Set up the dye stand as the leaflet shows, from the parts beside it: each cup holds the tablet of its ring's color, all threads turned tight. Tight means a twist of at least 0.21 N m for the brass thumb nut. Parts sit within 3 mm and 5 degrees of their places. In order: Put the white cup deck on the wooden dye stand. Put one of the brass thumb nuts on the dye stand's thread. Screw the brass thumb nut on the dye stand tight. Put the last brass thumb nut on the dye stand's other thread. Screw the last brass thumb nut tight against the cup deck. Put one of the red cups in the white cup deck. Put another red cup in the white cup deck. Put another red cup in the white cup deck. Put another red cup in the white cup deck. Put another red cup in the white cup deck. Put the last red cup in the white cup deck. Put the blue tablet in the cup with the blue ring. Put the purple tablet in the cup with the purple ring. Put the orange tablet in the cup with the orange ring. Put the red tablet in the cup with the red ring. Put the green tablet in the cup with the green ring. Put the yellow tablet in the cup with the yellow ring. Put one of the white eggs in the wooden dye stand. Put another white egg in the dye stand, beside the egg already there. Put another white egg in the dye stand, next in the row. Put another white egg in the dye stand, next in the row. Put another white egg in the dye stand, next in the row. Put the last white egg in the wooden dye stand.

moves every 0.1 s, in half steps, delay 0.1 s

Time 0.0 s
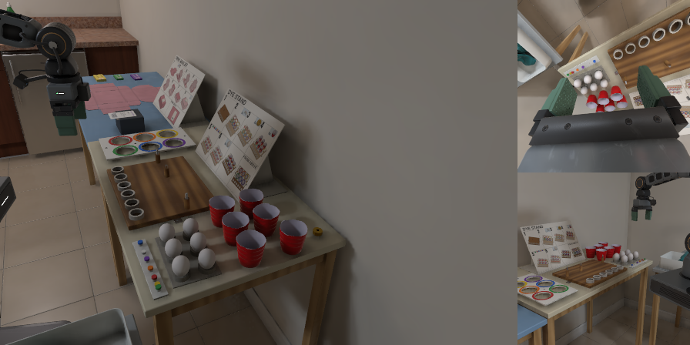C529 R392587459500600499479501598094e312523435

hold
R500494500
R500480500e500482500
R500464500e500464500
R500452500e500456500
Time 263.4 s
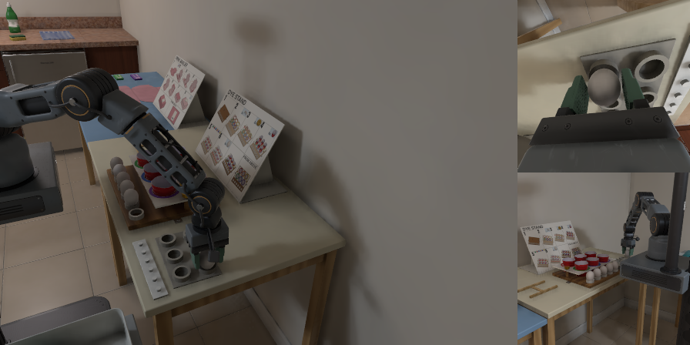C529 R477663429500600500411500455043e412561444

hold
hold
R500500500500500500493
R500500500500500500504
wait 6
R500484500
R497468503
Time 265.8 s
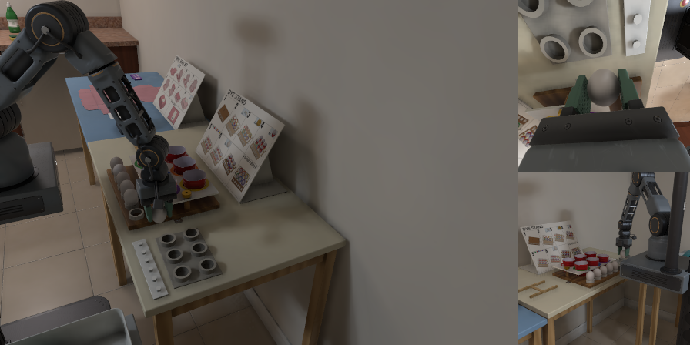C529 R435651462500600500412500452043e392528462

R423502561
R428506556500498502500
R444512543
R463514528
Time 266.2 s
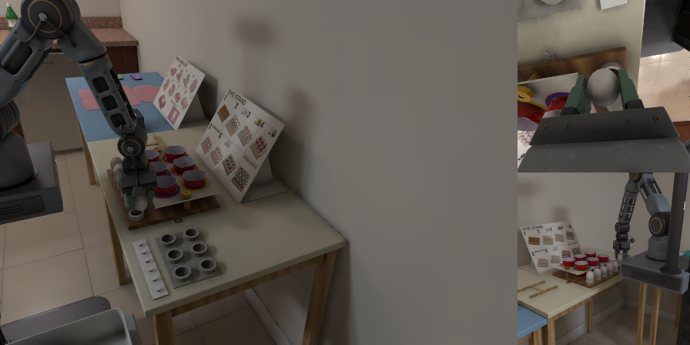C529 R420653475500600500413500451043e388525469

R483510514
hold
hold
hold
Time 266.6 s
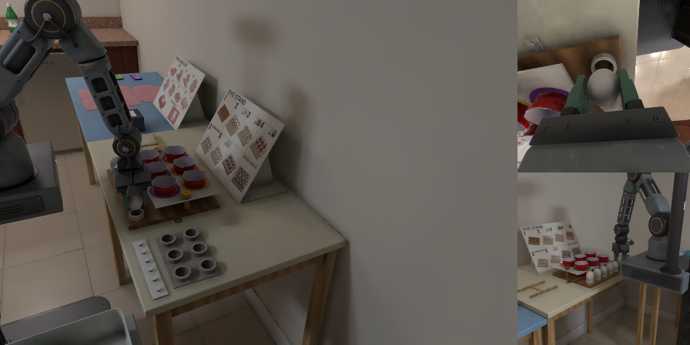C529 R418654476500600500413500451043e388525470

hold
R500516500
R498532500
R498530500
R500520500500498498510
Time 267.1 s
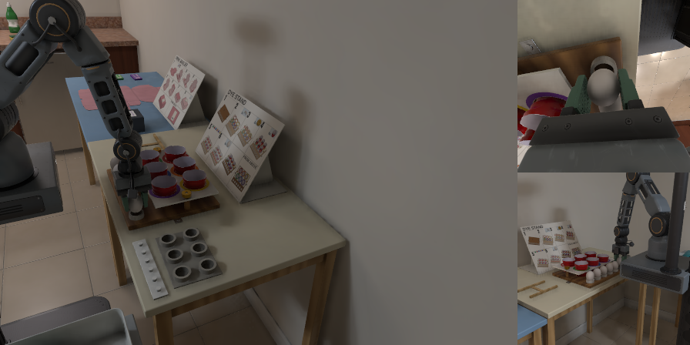C529 R417659476499600500413500451043e392528471

R500510500500498498509
hold
hold
R500502500
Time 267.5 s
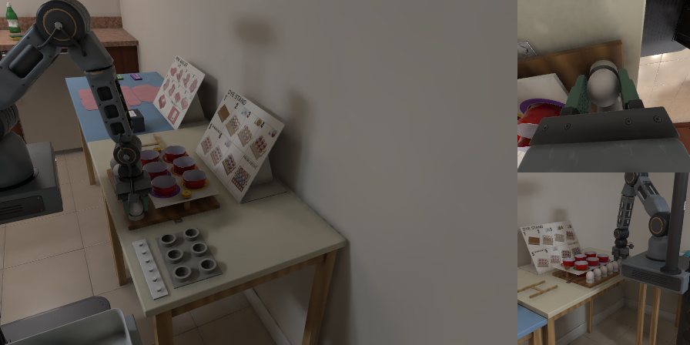C529 R417660477500600500413500450051e393529472

hold
hold
hold
R500474500
R500448500500500500540
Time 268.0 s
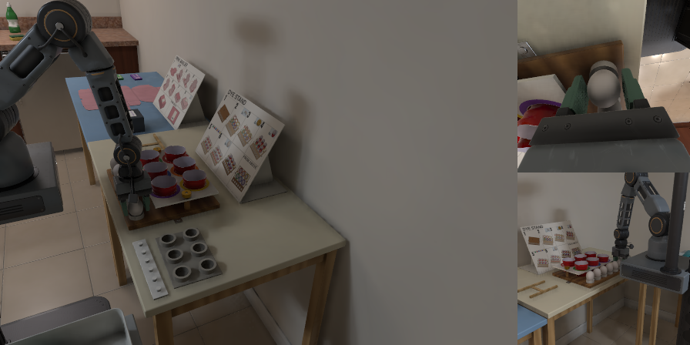C529 R418658477500600500413500450052e391528471

R498436498500500500540
R498430498500500500540
R493416495500500502540
R491402494500500502540
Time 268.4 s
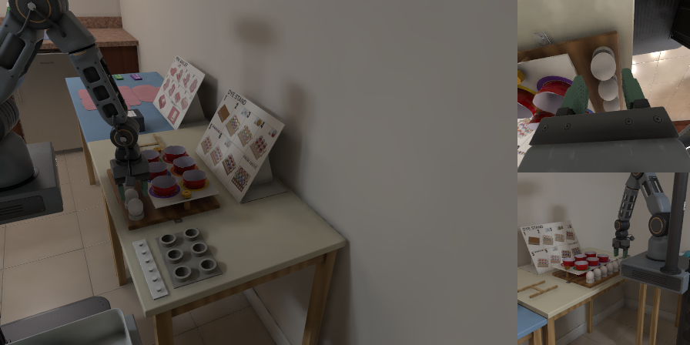C529 R417642476500600500413500450061e377517468

R491398494500500500533
R491404494
R491422496
R493444497
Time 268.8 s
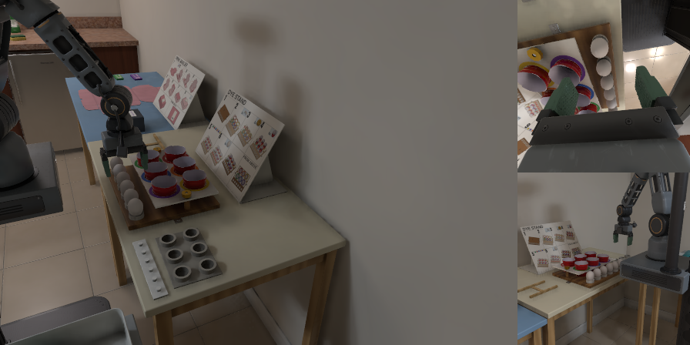C529 R414621475501600500413501450094e357509464

R498472498
R502492500
hold
R500500500
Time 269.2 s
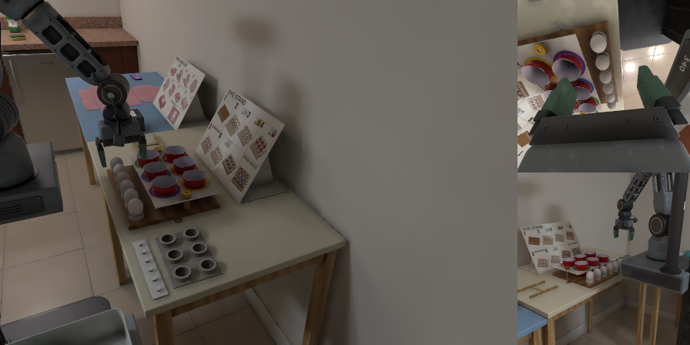C529 R414618475500600500413500450094e354508463

hold
hold
hold
hold
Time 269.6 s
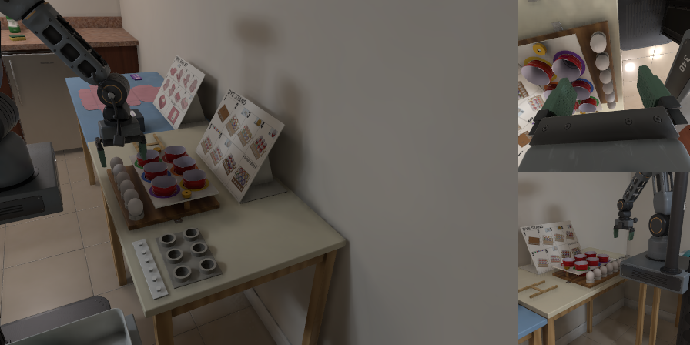C529 R414618474500600500413500450094e354508463

hold
hold
hold
hold
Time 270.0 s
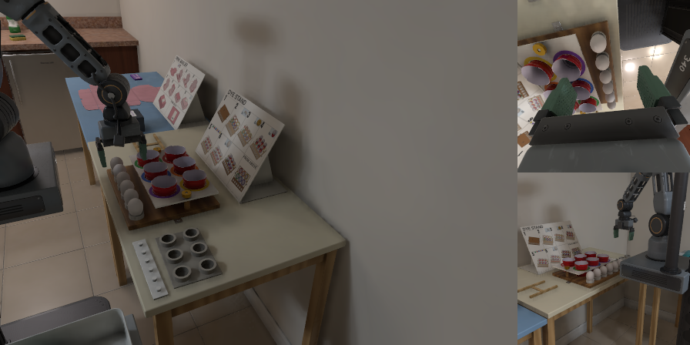C529 R414618474500600500413500450094e354508463

hold
hold
hold
hold
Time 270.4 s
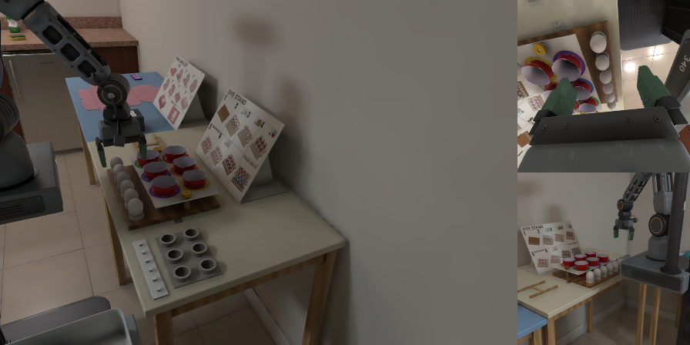C529 R414618474500600500413500450094e354508463

done
